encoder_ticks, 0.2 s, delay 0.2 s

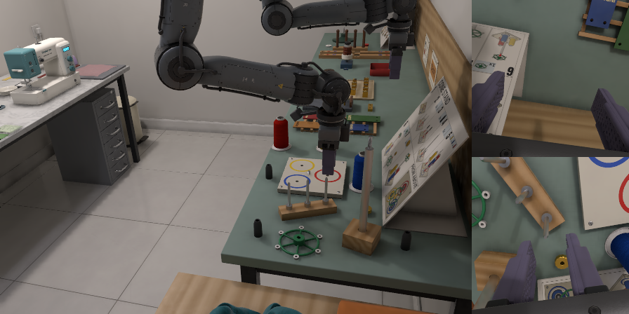R joints -17 8 -28 97 5 -78 24, 270 -114 136, 0 0 -100, 0 100 0, 35. L joints 0 1 7 100 6 -100 -13, 427 306 263, 0 0 -100, 0 100 0, 94. Torso joints 776. Base. Camera 347 -1099 688, -28 84 -47, 96 28 -7
1851,2142,1726,3157,2110,1156,2322,35,2046,2059,2126,3187,2116,909,1904,94,776,0,0,2048

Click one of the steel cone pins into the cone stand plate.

1839,2146,1731,3149,2108,1177,2320,28,2045,2060,2126,3187,2116,909,1904,94,776,0,0,2048
